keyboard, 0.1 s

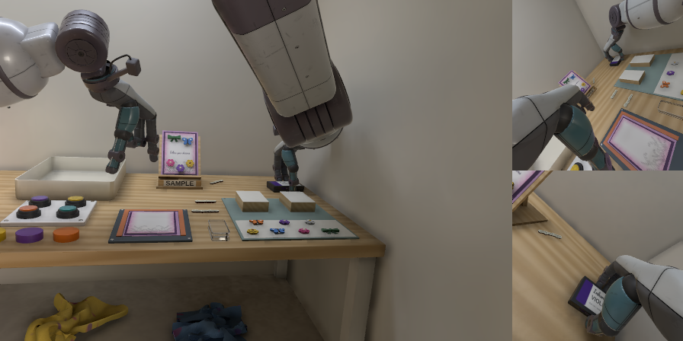R 114 263 1147, 11 99 5, -33 -1 94, 60, tips 22 17 153, 29 98 154, 5 98 154. L -242 155 796, 1 100 1, -30 1 -95, 85, tips 21 14 152, 22 -130 153, 8 -54 93. Base. Camera 279, 1 20 98, 100 -7 0

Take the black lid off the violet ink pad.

R> r3 x14 L> x2 thumb 0 -2 1
